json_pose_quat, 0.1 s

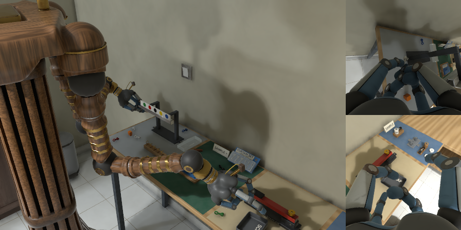R 518 -595 177, 58 -47 -67, -81 -25 -53, 0, tips 0 -30 166, 87 0 179, 0 -26 113, -88 0 179. L 578 455 103, 62 -45 -64, 56 -31 77, 0, tips 0 -19 149, 9 0 178, 0 23 112, -9 0 178. Base. Camera -164 -1242 1059, 43 76 -48, 86 -50 -2
{"right": {"position": [0.518, -0.595, 0.177], "rotation": [0.023, -0.678, 0.611, -0.409], "gripper": 0.000, "thumb": [0.000, -0.030, 0.166], "index": [0.087, 0.000, 0.179], "middle": [0.000, -0.026, 0.113], "ring": [-0.088, 0.000, 0.179]}, "left": {"position": [0.578, 0.455, 0.103], "rotation": [0.386, 0.790, 0.442, 0.176], "gripper": 0.000, "thumb": [0.000, -0.019, 0.149], "index": [0.009, 0.000, 0.178], "middle": [0.000, 0.023, 0.112], "ring": [-0.009, 0.000, 0.178]}, "base": [0.000, 0.000, 0.000]}

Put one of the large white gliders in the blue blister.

{"right": {"position": [0.518, -0.595, 0.176], "index": [0.088, 0.000, 0.179], "middle": [0.000, -0.026, 0.114]}, "left": {"position": [0.557, 0.455, 0.111], "rotation": [0.373, 0.814, 0.400, 0.195], "gripper": 0.001, "thumb": [0.000, -0.026, 0.140], "index": [-0.003, 0.000, 0.170], "middle": [0.000, 0.026, 0.114], "ring": [0.003, 0.000, 0.170]}}
